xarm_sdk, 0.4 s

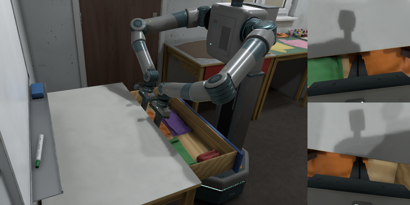R 564 -80 678, 20 0 -98, 0 -100 0, 2. L 563 98 678, 21 0 -98, 0 -100 1, 2. Base. Camera 1068 1043 1469, -40 -77 -49, -90 44 5
right.set_servo_cartesian([563.5, -80.3, 677.9, 179.8, -11.8, 0.2])
right.set_gripper_position(15)
left.set_servo_cartesian([563.0, 97.6, 677.5, 179.7, -12.0, 0.2])
left.set_gripper_position(16)
base.move(0.0, 0.0, 0.0)

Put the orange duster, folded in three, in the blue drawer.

right.set_servo_cartesian([565.4, -80.2, 674.9, 179.8, -11.8, 0.1])
right.set_gripper_position(5)
left.set_servo_cartesian([564.9, 97.7, 674.5, 179.7, -12.0, 0.2])
left.set_gripper_position(9)
base.move(-0.1, 0.0, 0.0)
